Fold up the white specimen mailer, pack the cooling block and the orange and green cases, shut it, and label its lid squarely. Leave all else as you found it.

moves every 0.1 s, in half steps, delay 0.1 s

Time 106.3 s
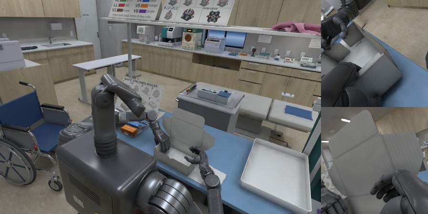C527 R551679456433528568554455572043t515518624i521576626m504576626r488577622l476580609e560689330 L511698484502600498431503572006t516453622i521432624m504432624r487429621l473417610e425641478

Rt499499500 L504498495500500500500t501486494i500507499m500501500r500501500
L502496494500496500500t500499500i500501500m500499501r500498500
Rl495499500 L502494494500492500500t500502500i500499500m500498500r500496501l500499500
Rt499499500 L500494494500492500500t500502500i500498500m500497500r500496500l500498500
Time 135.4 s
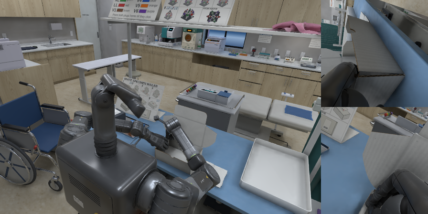C527 R521678492478596518542493590000t513541622i522549625m504550625r488551621l472553609e557659394 L513694484533581550415502553021t514471624i520435625m504435625r487434622l472433609e401642475

hold
hold
Lt501495500i501503500m500504500r500506500l501505501
hold
Lt500495500i500503500m500505500r500506500l500505500
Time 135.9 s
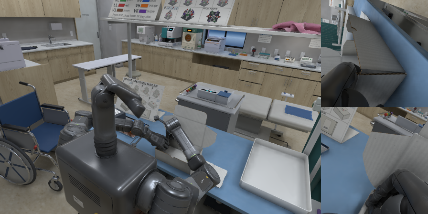C527 R521678492478596518542492590000t513541622i522549625m504550625r488551621l472553609e557659394 L513694485532581549415502552020t515470624i521435625m504436625r487435622l472434609e402642475

Lt500496500i500503500m500505500r500501500l500506500
Lt500496500i500503500m499500500l500506500
Lt500496500i500503501m500499500l500506500
Lt500496500i500504501l500500499
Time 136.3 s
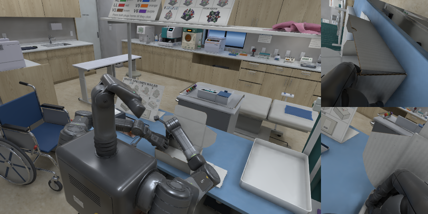C527 R521678492478596518542492590000t513541622i522549625m504550625r488551621l472553609e557659394 L513694484532581549415502553009t515464624i521440625m504439625r487439622l472441610e402642475

Lt500500499i500505500
Rt501502500 Lt500496499i500503499m500502500r500502499l501502499
Lt501488496i499507497m500504499l500501500
Lt502480492i499511495m500506497r501503499
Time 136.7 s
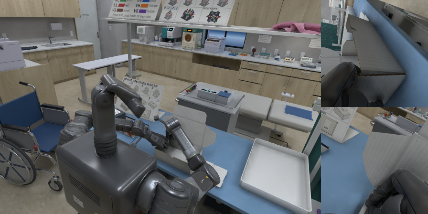C527 R521678492478596518542492590000t513541622i522549625m504550625r488551621l472553609e557659394 L513694484532581549415502553008t515463624i521441626m504439626r487440622l472441609e402642475

Lt502478491i499513495l500502500
Lm500505498
Lr500503499
Ll501503499
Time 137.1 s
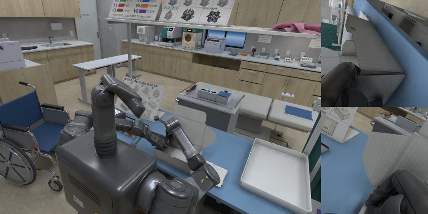C527 R521678492478596518542492590000t513542623i522549625m504550625r488551621l472553609e557659394 L513694484532581549415502553004t515461624i521442626m504441625r487440621l472441609e402642475

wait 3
R502522494
R502514494
R502500494
R504486495
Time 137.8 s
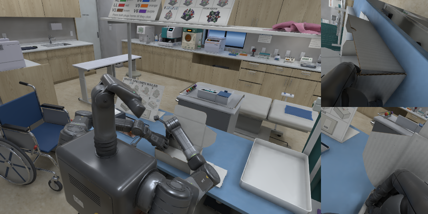C527 R521678492478596517542493590000t513542623i522550626m504551625r488551621l472553609e557659394 L513694484532581549415502553004t515461624i521442626m504441625r487440621l472441609e402642475

R517468483503502503500t501500500i500501500m500500499r499502500l500501500
R538452464516502513500t501493501i501509502m500507500r499508501l500506500e546506456 Lt503479491l500502500
R559454444525502519500i501507501m500506500r500507500
R572462434530502523500t501488501i499513501m500512501r500511500l500509500
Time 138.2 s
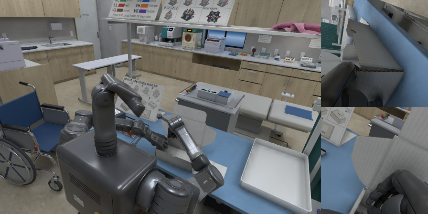C527 R527671487472593525544490589004t514537623i523557627m504556625r487557622l472558609e564660387 L513694485532581549415502553004t515461624i521442626m504441625r487441621l472442609e402642475

R575472431532500523500t500486500i499512499m500513500r500512500l501510500
R577480432530498523500t501484501i498516499m500517500r500514500l500516500 Ll500503499
R577484432530496521500t500488501i499512499m500513500r500511500l500511500
R579486432530496521500r500508500l500510500
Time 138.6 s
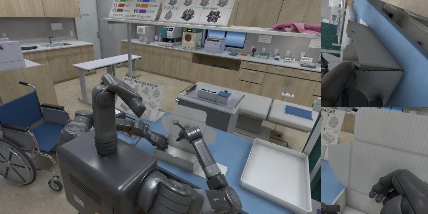C527 R540667476460583540546480587034t515522624i521571626m504572625r487571622l472571610e572666371 L513694485532581549415502553004t516461624i521442626m504441625r487441621l471443609e402642475

R575488435530496523500t500497500i500503499e533512380
R567492441529494524500
R552498452528494526500r500501500
R536504465527494530500
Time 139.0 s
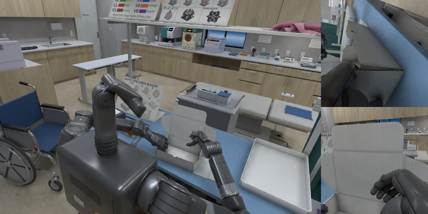C527 R553664465447566553547470583044t515518624i521576625m504576625r487576622l472578610e579669349 L513694485532581549415502553004t516461624i521442626m504441625r488441621l471443609e402642475

R521510474524492531500
R515516478524492531500 Lt501480492i499514495l501502500
R510522480524492531500
R506530485522492530500
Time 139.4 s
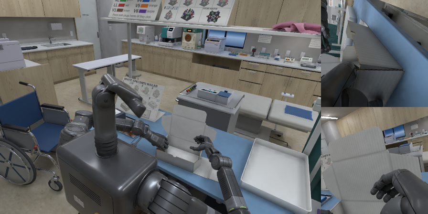C527 R557666460433545559549467580044t515517624i521576625m504576625r487577622l472578610e580670337 L513694485532581549415502553004t516461624i521442626m504441625r488442621l472443609e402642475

R502524490520494525500
R498512495
hold
hold
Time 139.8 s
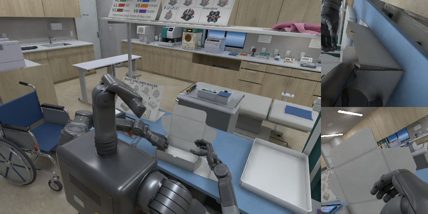C527 R558669459426529561552465578044t515517624i521576625m504576625r487577622l472578610e573678334 L513694485532581549415502553004t515461624i521442626m504441625r488442621l472443610e402642475

hold
R510508517500488500500
R520516532500480500500
R515530527500482500500
R503540510500492500500
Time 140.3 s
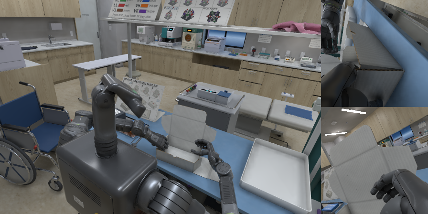C527 R560671462423529556546466582044t515517624i521576625m504576625r487577622l472578610e571680340 L513694485532581549415502553004t515461624i521442626m504441625r488442621l472443610e402642475

R494538498503498499500
R491522496505500498500
R487516495505500498500
R486516497505500498500l496499500
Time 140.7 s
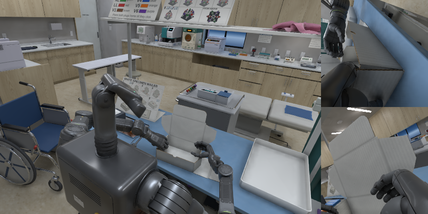C527 R560676463421528554543463583044t515517624i521576625m504576625r487577622l475580609e567683343 L513694485532581549415502553004t515461624i521442626m504441625r488442621l472443610e402642475

R487518495503500497500
R489518496503500497500l495498500
R491520496503500499500
R494520498504500500500l494497500
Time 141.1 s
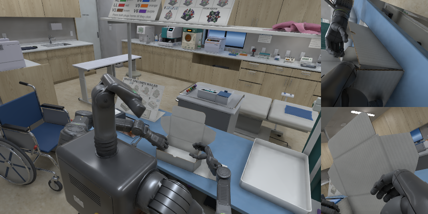C527 R558678462422529555542459581044t515517624i521576625m504576625r488577622l477581609e564685343 L513694485532581549415502553004t515461624i521442626m504441625r488442621l472443610e402642475

R497520497l493497501
R499520497500500500500
Rl492497501
Rl491497501
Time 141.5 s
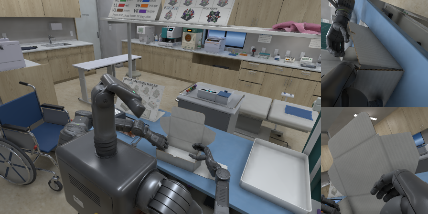C527 R557679462422528556541455579043t516519625i521576625m504576625r488577622l477580608e562687343 L513694485532581549415502553004t515460624i521442626m504441625r488442621l471443610e402642475

Rt497498500l491496501
Rl490496501
hold
R497520501499500504500t497498499l489496501 L500500500499500497500
R497522501500500504500l488496501 L498502499498498495500t500480492i499515494r500501500l502503499
R497522501500500504500t497497499l487496501 L498506499496496490500
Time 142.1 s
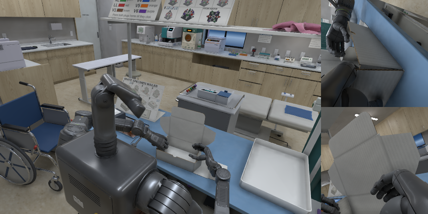C527 R557679462423529556540454579043t516518624i521576625m504576625r487577622l476580609e561687344 L513694484532581549415502553004t515461624i521442626m504441625r488442621l471443610e402642475

R498524499500500504500 L498508499496496490500
Rt496496500 L499510502497496492500
Rl488497500 L499512502497498492500
R497526501l488497500 L499516502497500492500
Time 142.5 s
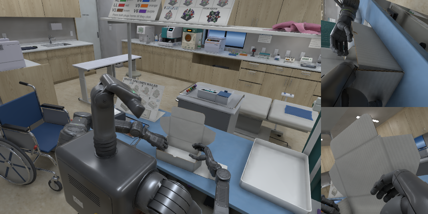C527 R557679462423528557540452578044t516518624i521576625m504576625r487577622l474579609e561687344 L513694484536580548414508550004t514461624i520443625m504442625r487441622l471441610e400644474

L499520504496500494500
R497526501498500506500l489497501 L499524504496500494500t503479491i500512495m501503498
L499526504
Rl491496501 L497528503t502489497i500506498m500501500r500501500l501503499
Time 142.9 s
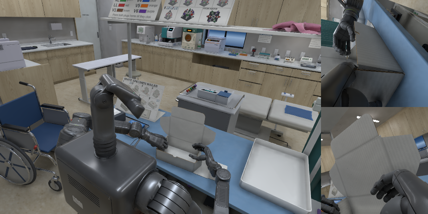C527 R557679461423528557540452578044t515517624i521576625m504576625r487577622l474579609e561687344 L513695484538580547414512550004t513462624i520444625m504442625r487441622l471441610e399644474

Lt500499500i500499500m499500500r500499500l500501500
Rl492496500 L497530503t501500500i500498500m499499500l500499500
Rl492496500 Lt501500499i500497500m500498500r500498500l500498500
Rl493496501 L495526507t501500499i500497500m500497500r500497500l501497500
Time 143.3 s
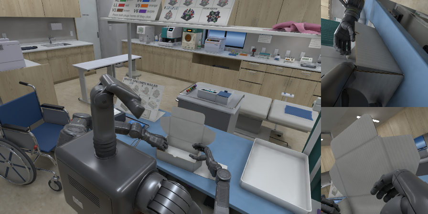C527 R557679461423528557540452578044t515518624i521576625m504576625r487577622l475579609e561687344 L514695484538580546414513549008t512466625i520443625m504442624r487440622l470440610e399645474

Rl493497501 Lt502500499i500497500m500496500r500497500l501497500
Rl494497501 L494524509t503504500i500495501m500495501r500495500l501493499
Rt496496499 L494524509503502497500t503504500i500496500m500497501r500497500l501495499
Rl494497500 Lt503504500i501497500
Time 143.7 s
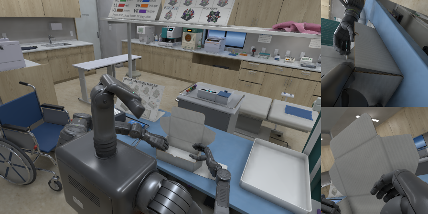C527 R557679461422529556540452579043t515518624i521576625m504576625r487577622l476579609e561687344 L514696483538581545414514549015t513468624i520439625m504437625r487437622l471436610e400645474

Rl495496500 Lt501501500
Ll501500500
Rl495497501
Rt496496500
hold
Rl495497500
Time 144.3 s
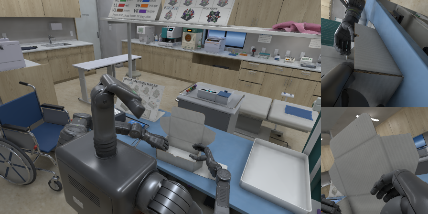C527 R557679461422528556540453579045t515516624i521576625m504576625r488577622l477579609e561687344 L514696483539581544414514549020t515471624i521436625m504436625r487435622l473433609e400645474

Lt500503500i500497500m500497500r500497500l500497500
Rt497498500 L493514508506502500500t500505500i500495500m500495500r500495500l500495500
Rl495498501 L493504508507502503500t500504500l500496500
L494496509509502504500
R495522502 L497490507
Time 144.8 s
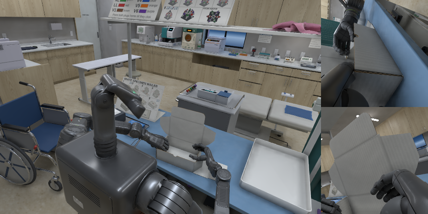C527 R557679462422528556540453579045t515517625i521576625m504576625r488577622l477580609e561687344 L513695483536582545414511549029t515475624i521431625m504431625r487430622l473428609e400644474

Rt497498499 L498490506506502500500
L499490504504502501500t500501500i500499500m500499500r500499500l500499500
L501494503493502508500
Rl494498500 L501498503481502516500
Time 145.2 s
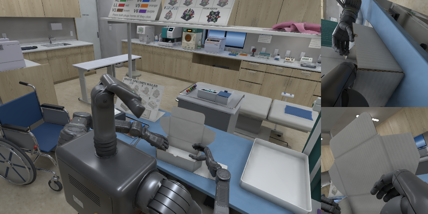C527 R557679462422529556540453579043t515518624i521576625m504576625r488577622l477580609e561687344 L513694484535581547414509550030t515476624i521431625m504431625r487430622l473428609e400643474

L502500505472502521500
L502500505469502524500t500498500i500503500m500503500r500503500l500503500
Rl493499501 L503502503467504523500t500496500i500502500m500502500
L503502503467504523500t501486497i500507499m500504499l500502500
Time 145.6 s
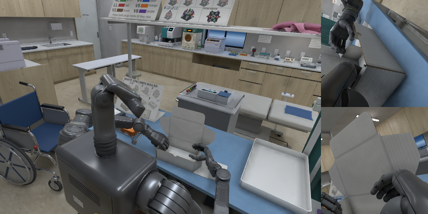C527 R557679462422528556540453579044t515518624i521576625m504576625r488577622l477580608e561687344 L512694484526591533414506550030t515476624i521431625m504431625r487430622l472428609e404639477

L501504503467504523500t500497500i500502500m500501500
Rt497496500 L503502503469506524500t500503501i500499500
L503504503470508522500e552498506
L503506503473510519500t500500501i500502500m500503500r500503500l500503500
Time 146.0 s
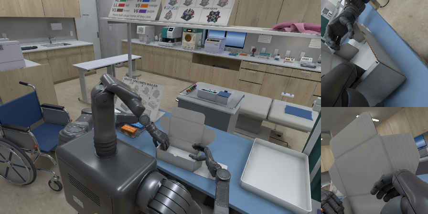C527 R557679462422528556540453579044t515517624i521576625m504576625r488578622l477580608e561687344 L512695484510599509415504552023t515471624i521433625m504433625r487432622l472430609e415639478

R496520500 L502506501481510514500t500495500i500504500m500505500r500505500l500505500
R496518500 L502506501491508505500t500494500i500504500m500505500r500505500l500505500
R496516500t498498499 L502506501499508502500t500494500i500499500m500505500r500505500l500505500
R494512500 L502506501500508500500t500495500m500505500r500505500l500505500
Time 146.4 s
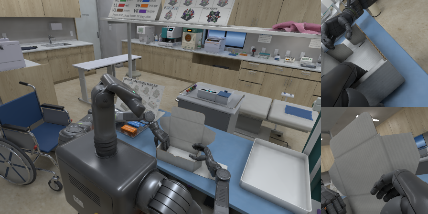C527 R557679462422528556540453579045t514516625i521576625m504576625r488578622l477580608e561687344 L512696483503600498418504557017t515468625i521436625m504437625r487436622l472435609e420639478

R493512501l493499501 L502504501500506500500t500495500m500500499r500505500l500505500
Rl493499501 L500504500500504500500t500495499m500499499r500506500l500505500
R496512500t499498500 Lt500495500r500506500l500505500
Lt500495500r500501500l500505500
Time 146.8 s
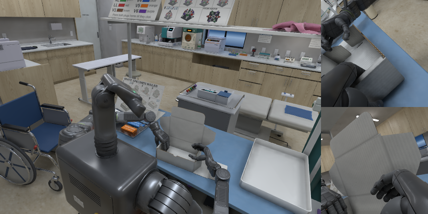C527 R557679462422528556540453579045t514517624i521576625m504576625r487578622l477580609e561687344 L512697484503600498420504560011t515462625i521434625m504438625r487442622l472441609e421640478

Lt500500499r501498499l501500500
Rl493498501 Lt501487494i500508498m501504499l501495500
Rt499499500 Lt503473486i499515495m501507497
Lt504471485i499516495m501508497r500503499
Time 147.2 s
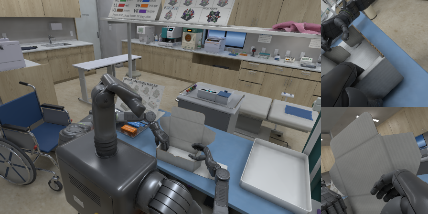C527 R556679462422528556540453579045t514516624i521576625m504576625r487578622l476580609e561687344 L512697484503600498420504560007t516459624i521436625m504439625r488441622l473442609e421640478

Rt500500501 Lt502478489i499511496m500506497r500504498
Lt502479490
hold
Rl494497500 Lt503475487i500513496m500507497
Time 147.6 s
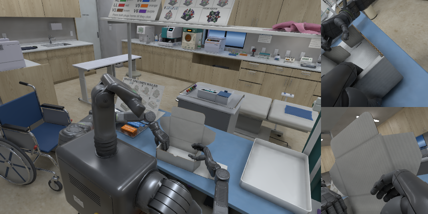C527 R556679462422528556540452578045t515516625i521576625m504576625r487578622l476581609e560688344 L512697484503600498420504560004t516457623i520437624m504439624r487442621l473439609e421640478

R497510501e503498497 Lt504470483i500516494m500509496r501504499
R492510503t500500499e503498499 Lt504469482i500517494
R487508506t500501499e499502502
R482506508l494497501 Lr500505498
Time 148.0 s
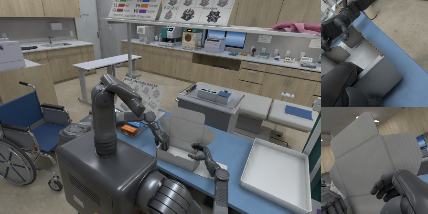C527 R556679463422527557540452578045t515517625i521576625m504576625r487577622l477580608e561687344 L512697484503600498420504560003t516456623i521437624m503440624r488442621l473439609e421640478

R479504509
R480502507t499499500
R488490502l495496501
R497470497l495495501
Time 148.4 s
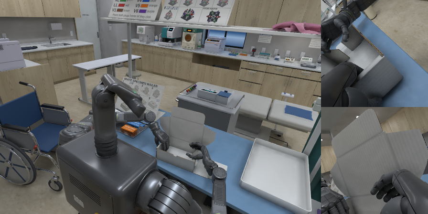C527 R553679464422528557540453578044t515518624i521576625m504576625r487577622l475581609e560688345 L512697484503600498420504560003t516456623i521437624m503440624r487442621l473439609e421640478

R514456486493496501500
R533454472484492502500l499499500
R544462459476488501500t501500500l502502500
R546472454472486500500
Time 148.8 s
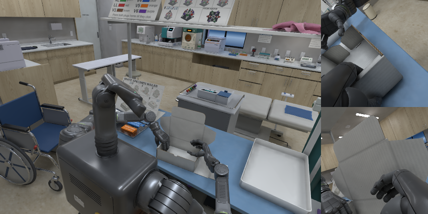C527 R555673462421529553539457581044t514517624i521576625m504576625r487577622l470577610e567683343 L512697484503600498420504561003t516456623i521437625m503440624r487442621l473439609e421640478

R546478456470484499500
R543482457469484496500 L498498499
R538484459471486493500
R533486460470488488500e544440487
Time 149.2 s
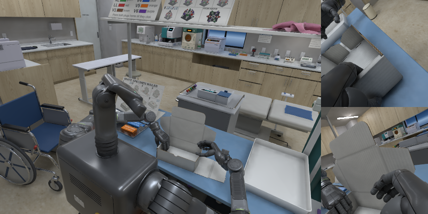C527 R564669454416539539530473592044t515517624i521576625m504576625r487577622l472579610e578672339 L512697484503600498420504560003t516456623i521437625m503440624r487442621l473439609e421640478

R522490461473492483500e539442483
R510490465475500477500 L498498499500502500500t503470483m501510496
R497492469477506471500 L498498499500504500500
R492494471480512470500 L498498499500506500500
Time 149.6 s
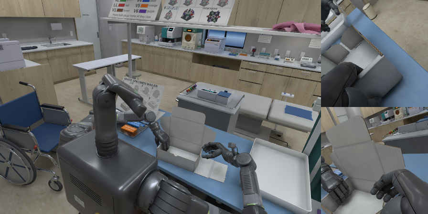C527 R569668446420554526523488596044t515517624i521576625m504576625r487577622l472579610e585661335 L512697484503600498421504561003t516456623i521437625m503440624r487442621l473439609e421640478

R491496475481516471500 L500498500500506500500
R488498476483518472500 L500498500500508500500
R487498478483522472500 L500496500500508500500
R485498479485524473500 L500496500500510500500t502470483i499518493m501509496r501502499
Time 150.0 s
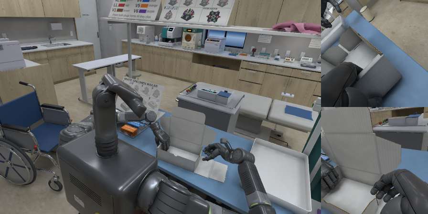C527 R569668441434571525531495595044t515517624i521576625m504576625r487577622l472579610e589653329 L512697484503600497423504564003t516456623i521437625m504440624r487443621l473439609e422641478

R484500481486526475500 L497496501502508501500
R481500482488526476500 L498498499502508501500
R486500486491520479500 L498498499500506500500
R492498493496512488500
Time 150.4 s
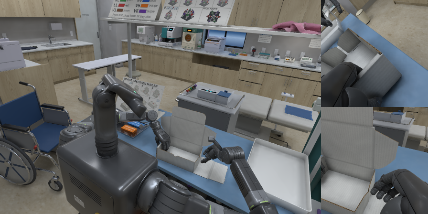C527 R567669437452584527546497589044t515517624i521576625m504576625r487577622l472579610e591648326 L513697484502600498427503568003t517456623i521436625m504440624r488443621l473439609e424641478

L498498499500502500500
hold
L498498499
R502498494499500502500t500502500i500498500m500498500r500498500l500499500
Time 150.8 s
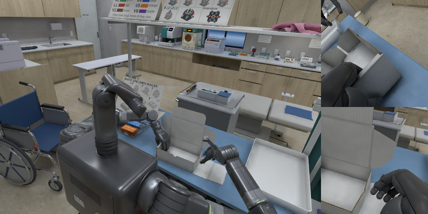C527 R566669436458586528550496586044t515517624i521576625m504576625r487577622l472579610e591648326 L513697484502600497428504570003t517456623i521436625m504440624r488443621l473439609e425641478

R521498474498510506500t500506500l500498500 L499496502499506497500
R545500451496522509500t500502500l500500499 L501494503497512497500
R562502436496532511500t500506499i500497500m500498499l500499500 L501494503496514494500
R565504435496534511500t500498500i500499500m500499500 L499494502494512493500t500471483i499519493r500503499
